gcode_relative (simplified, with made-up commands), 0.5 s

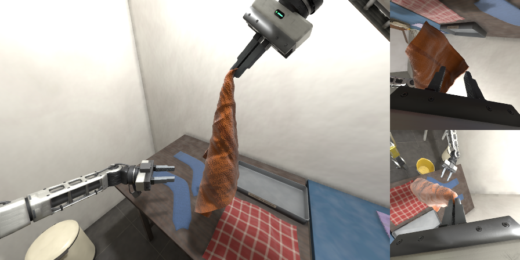R 473 -8 1365, 12 59 -80, 42 70 58, 3. L 475 188 989, 35 -93 -12, 94 35 0, 44. Base. Head 12 28. Camera 129 19 1385, 86 18 -47, 21 -98 0

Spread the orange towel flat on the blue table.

T1 G91 G1 X0.0 Y0.0 Z0.0 A0.0 B0.0 C0.0 S0.0
T2 G91 G1 X46.2 Y-20.4 Z16.5 A7.7 B1.6 C-6.8 S41.0
